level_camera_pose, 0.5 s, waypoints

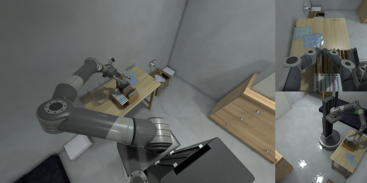R -161 647 655, 51 71 48, 66 4 -75, 0, tips 0 -12 176, 30 118 162, 0 11 180, -30 115 165. Base. Head -28 55. Camera 932, 0 82 57, 100 0 0
R460662414551571548566504425000t500500500i500500500m500500500r500500500 B500500500 E500500

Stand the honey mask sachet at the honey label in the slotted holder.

R460671414551571548566504425000t500504499m500492497r500505495
